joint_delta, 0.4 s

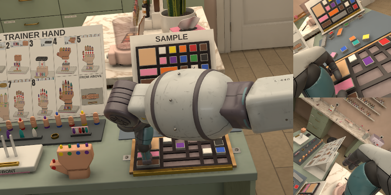R joints 119 54 -54 113 -103 105 -129, 647 -250 466, 0 0 -100, 100 0 0, 119, tips 21 -14 152, 30 130 154, 6 130 155. L joints 99 46 -88 79 117 -63 -65, 758 203 -23, -5 0 -100, -3 100 0, 15, tips 24 -32 133, 26 -80 135, 9 -55 80. Torso joints 471. Camera 718 1156 628, 2 -89 -45, -100 2 -10

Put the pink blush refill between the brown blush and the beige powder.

L492505514502516503486501t500499500i500497501m500500500
